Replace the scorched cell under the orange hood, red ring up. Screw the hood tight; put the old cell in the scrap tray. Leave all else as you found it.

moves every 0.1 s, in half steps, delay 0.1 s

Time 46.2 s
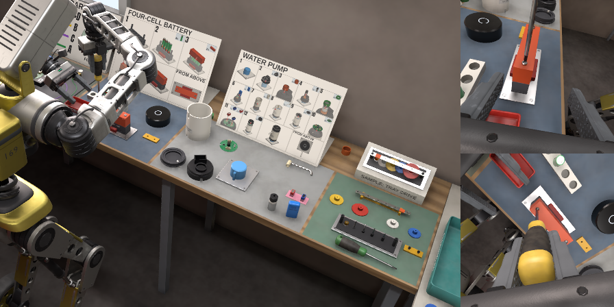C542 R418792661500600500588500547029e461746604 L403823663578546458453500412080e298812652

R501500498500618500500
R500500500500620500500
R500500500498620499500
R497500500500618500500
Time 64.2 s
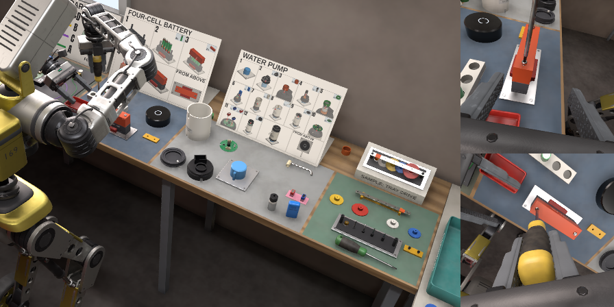C542 R418792661501600500590500543029e461744604 L403823663578546458453500412080e298812652

R499506502500380500500
R499506502500378500500
R499506502499378502500
R502506501499380502500
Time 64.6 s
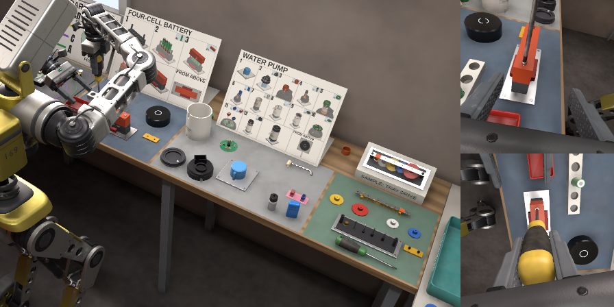C542 R418792661501600500523500597029e461747605 L403823663578546458453500412080e298812652

R500506500499380502500
R500506500499378502500
R500506500499378502500
R497506500500382500500
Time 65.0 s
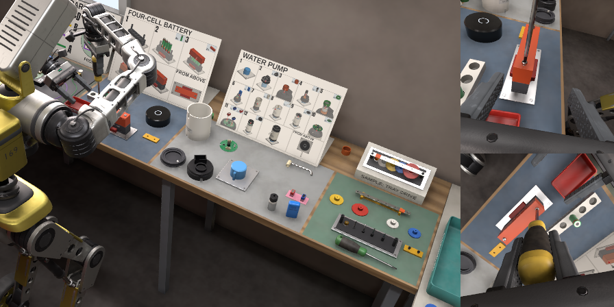C542 R418792661500600500438500579029e462750605 L403823663578546458453500412080e298812652

R497506500500394500500
R500506500499412502500
R500506500499448502500
hold
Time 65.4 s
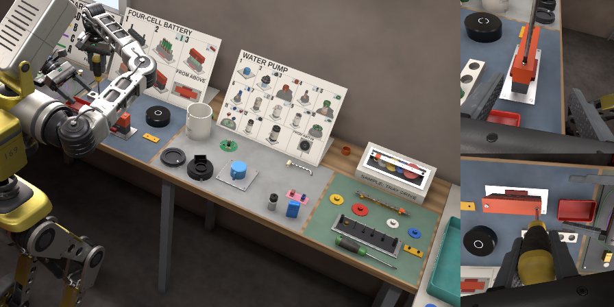C542 R418792661500600500401500513029e462751606 L403823663578546458453500412080e298812652

hold
hold
R500492500
R501480498500506500500
